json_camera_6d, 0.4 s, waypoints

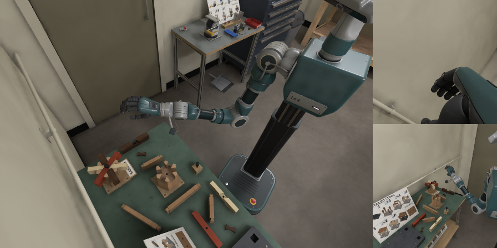R -248 -41 861, -91 22 36, -42 -39 -82, 49, tips 15 15 124, 21 79 125, 4 79 125, -12 79 122, -28 81 109. Camera 978, 3 -61 -79
{"arm": {"position": [-0.248, -0.041, 0.861], "rotation": [0.043, 0.892, -0.451, -0.419, -0.394, -0.818], "gripper": 0.049, "thumb": [0.015, 0.015, 0.124], "index": [0.021, 0.079, 0.125], "middle": [0.004, 0.079, 0.125], "ring": [-0.012, 0.079, 0.122], "little": [-0.028, 0.081, 0.109]}}

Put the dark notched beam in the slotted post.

{"arm": {"position": [-0.256, -0.025, 0.938], "rotation": [-0.076, 0.679, -0.730, -0.654, -0.586, -0.478], "gripper": 0.049, "thumb": [0.015, 0.015, 0.124], "index": [0.021, 0.079, 0.126], "middle": [0.004, 0.078, 0.125], "ring": [-0.012, 0.079, 0.122], "little": [-0.027, 0.081, 0.109]}}
